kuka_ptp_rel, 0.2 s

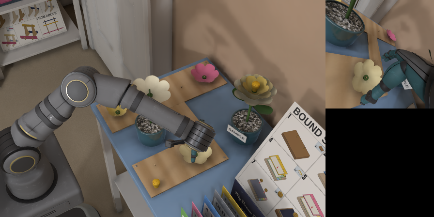R joints 1 46 -47 79 71 80 -111, 525 -158 846, 0 1 -100, 64 77 1, 81, tips 13 -18 99, 18 97 99, 3 98 101. Torso joints 429. Camera 97 -735 1859, 31 56 -77, 87 -49 -1

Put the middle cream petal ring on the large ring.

PTP_REL {A1 0.25, A2 0.12, A3 0.16, A4 -0.12, A5 -0.02, A6 -0.02, A7 -0.10}
